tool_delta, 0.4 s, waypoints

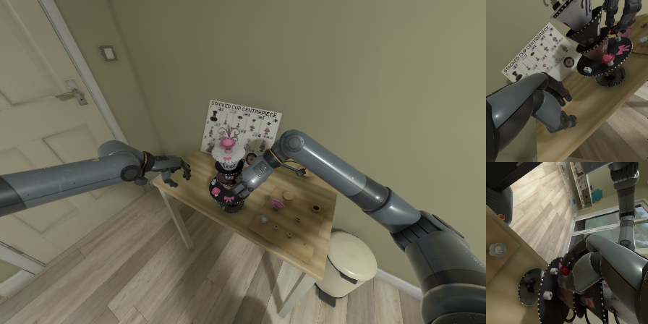R 2 418 377, -43 84 33, -64 -3 -76, 21, tips 17 26 123, 25 64 125, 6 64 124, -14 43 56. L -235 433 434, 9 99 12, -66 15 -73, 31, tips 17 -23 123, 26 -71 125, 6 -70 125, -13 -40 67. Base. Head -6 39. Camera 1302, 0 62 78, 100 0 0

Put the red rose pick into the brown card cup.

R502499502500500500485t501507499i500495499m500497499r500500500 L500500500500500500499t500501500i500500500m500500500r500500500
